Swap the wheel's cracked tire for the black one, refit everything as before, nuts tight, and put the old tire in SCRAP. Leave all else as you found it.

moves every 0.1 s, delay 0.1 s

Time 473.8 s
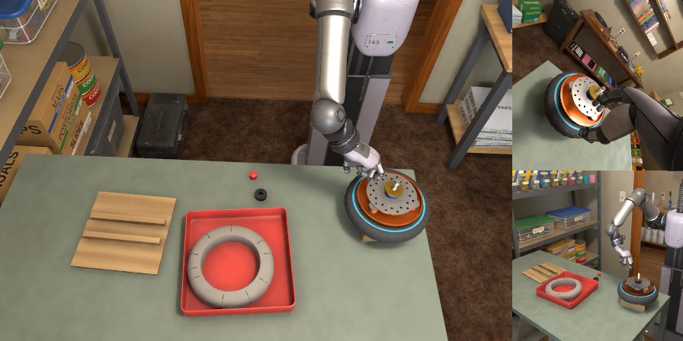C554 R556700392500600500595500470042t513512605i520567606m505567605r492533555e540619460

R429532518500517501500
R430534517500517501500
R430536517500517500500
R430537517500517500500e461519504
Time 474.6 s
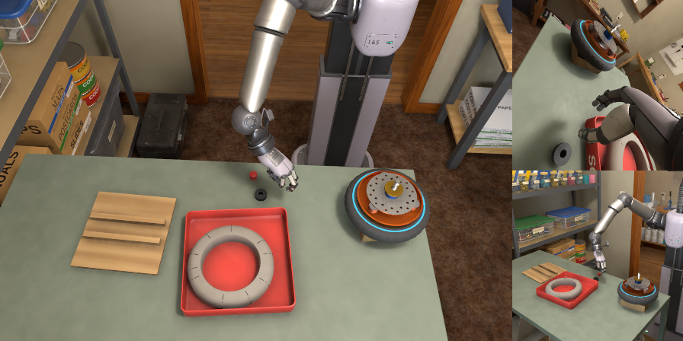C554 R512723402501600500578499437044t513511605i520567606m506568606r492533555e515627463

R471531508500509501500
R485526505
R494517502
hold
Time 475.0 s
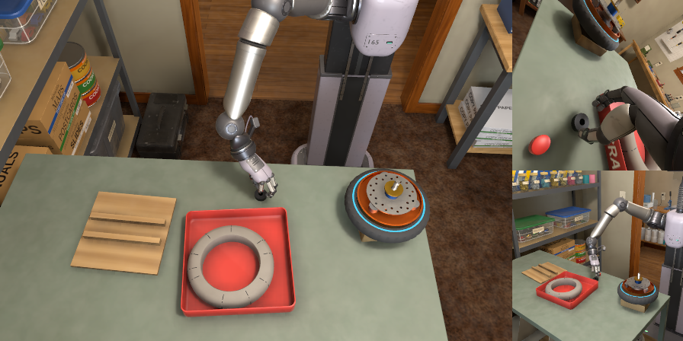C554 R502733405500600500572500431044t513511605i520567606m506568606r492533555e507635464

hold
R501500500500500500500
hold
hold
Re504499497
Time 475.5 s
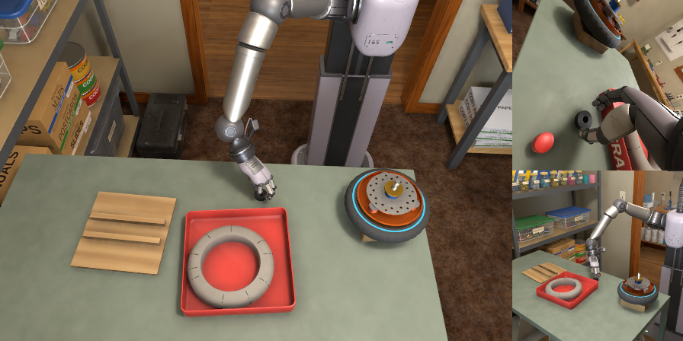C554 R502735405500600500572500430044t513511605i520567606m506568606r492533555e507637464

Re514499489
Re527499480
Re538502474
Re544507471
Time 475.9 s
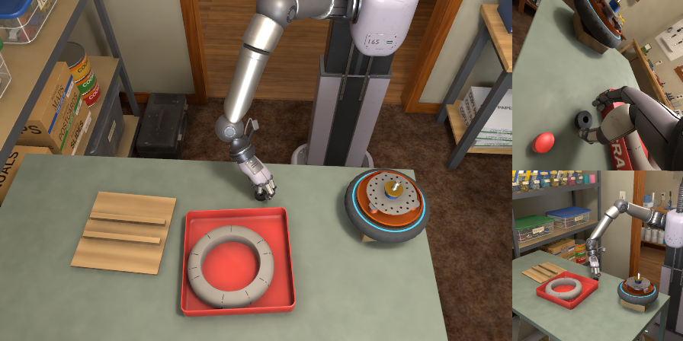C554 R502735405500600500572500430044t513511605i520567606m506568606r492533555e510636461

Re547513471
Re548519472
Re547527473
Re546533476
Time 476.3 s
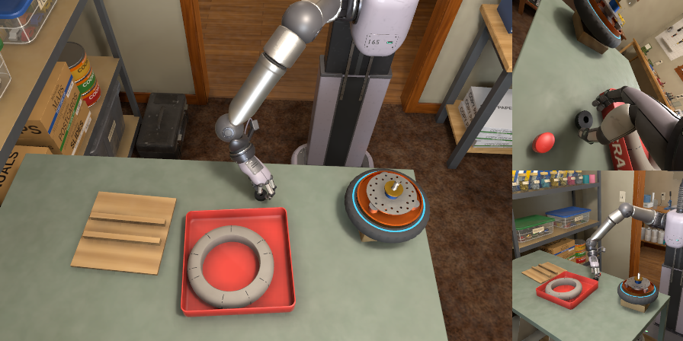C554 R501735405500600500572500430044t513511605i520567606m506568606r492533555e524639452

Re544537480
Re540544483
Re536548487
Re533549492
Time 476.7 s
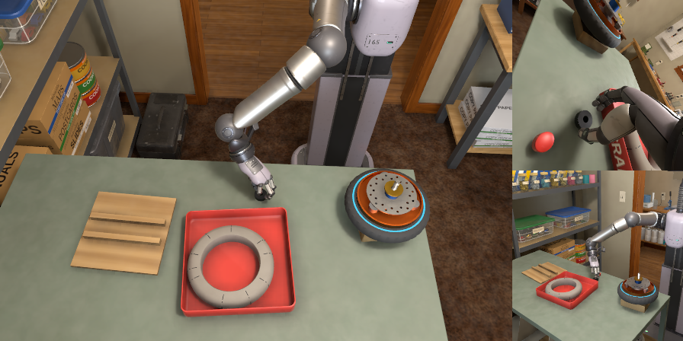C554 R501735405500600500571500430044t513511605i520567606m506568606r492533555e538650445

hold
hold
hold
hold
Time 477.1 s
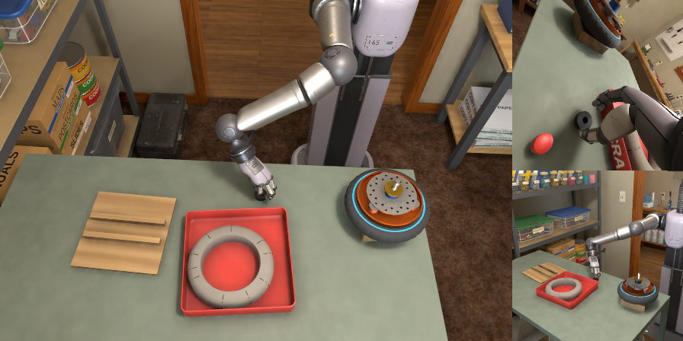C554 R502735404500600500572500430044t513511605i520567606m506568606r492533555e546662443

hold
R500505500
R499511499
R499517499
R499518500
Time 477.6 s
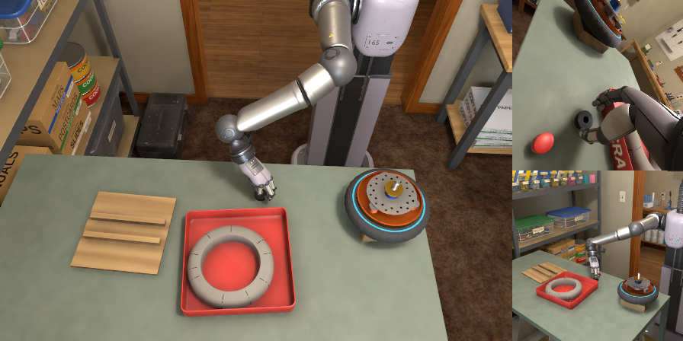C554 R502736404500600500572500430044t513511605i520567606m506568606r492533555e546663443

R501514500
hold
hold
Rt500504500i500495500m500495500
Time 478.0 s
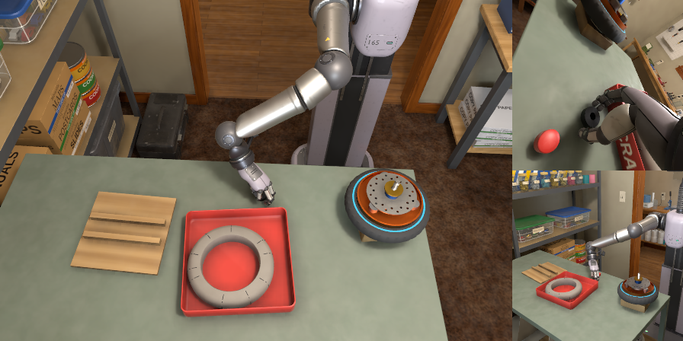C554 R501741404500600500572500430044t513511605i520567606m506568606r492533555e544666443

Rt500510500m500489500
Rt500507500i500495500m500494500
Ri500494500m500494500
Ri500498499m500497499
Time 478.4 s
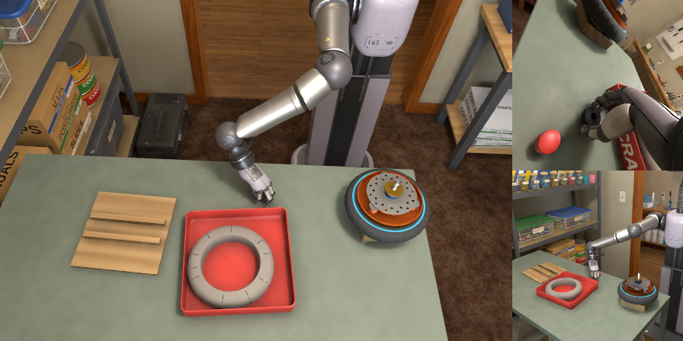C554 R501741404500600500572500430031t513517605i520563606m506561606r492533555e544666443

Rt501510498i499496499m500494498r500500499
Rt501518495i499493498m499492496r500500497
Rt501520494i499492498m499491496
Rt501519495i499490498m499489497
